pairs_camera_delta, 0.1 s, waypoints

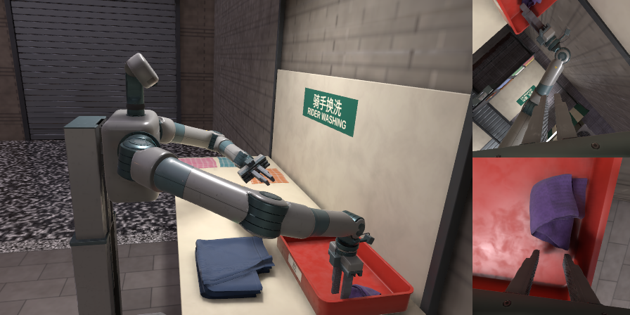R 336 450 1078, -3 96 29, 20 29 -93, 45. L 124 85 1256, 36 28 -89, 79 -60 13, 13. Base. Camera 775, 4 -96 -29

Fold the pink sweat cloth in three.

R: position x=-5 y=-19 z=-5 rotation rx=+0.0 ry=+0.0 rz=+0.1 | L: position x=+1 y=+0 z=+1 rotation rx=-0.2 ry=-0.2 rz=+0.5 grip=+1 | base forward=+0 left=+0 turn_left=+0.0
